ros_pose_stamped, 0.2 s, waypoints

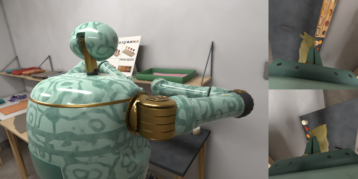R 443 -100 226, 58 -1 -81, -81 1 -58, 2. L 440 86 223, 58 0 -82, 82 0 58, 2. Base. Camera -308 -470 613, 74 61 -28, 61 -79 -9
right_pose: {position: {x: 0.4427, y: -0.1002, z: 0.2256}, orientation: {x: -0.671, y: 0.676, z: -0.217, w: 0.214}}
right_gripper: {position: 0.0022}
left_pose: {position: {x: 0.4399, y: 0.0856, z: 0.2233}, orientation: {x: 0.674, y: 0.674, z: 0.215, w: 0.213}}
left_gripper: {position: 0.0022}
base: {forward: 0.0000, left: 0.0000, turn_left: 0.000}

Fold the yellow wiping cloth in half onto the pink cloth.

right_pose: {position: {x: 0.4427, y: -0.1002, z: 0.2256}, orientation: {x: -0.671, y: 0.676, z: -0.218, w: 0.215}}
right_gripper: {position: 0.0000}
left_gripper: {position: 0.0000}
base: {forward: 0.0000, left: -0.0002, turn_left: 0.000}
